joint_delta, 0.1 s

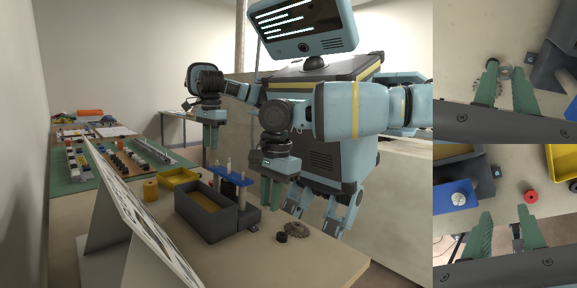R joints 129 34 -100 108 104 -85 72, 451 -128 186, -1 0 -100, 1 -100 0, 32. L joints 118 38 -100 104 -87 82 -114, 486 167 111, 1 -1 -100, 1 -100 1, 19. Torso joints 446. Base. Camera 873 472 369, -58 -78 -24, -80 59 2

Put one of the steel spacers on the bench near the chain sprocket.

R485414515423501498511500 L446509477491445455492492 B500500500
